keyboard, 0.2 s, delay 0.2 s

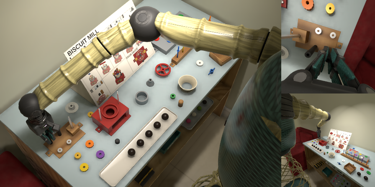R -374 1198 609, 1 100 -1, -65 0 -76, 11. Base. Camera 2062, 0 83 56, 100 0 0

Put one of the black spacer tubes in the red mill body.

> d2 r36 w1 x11
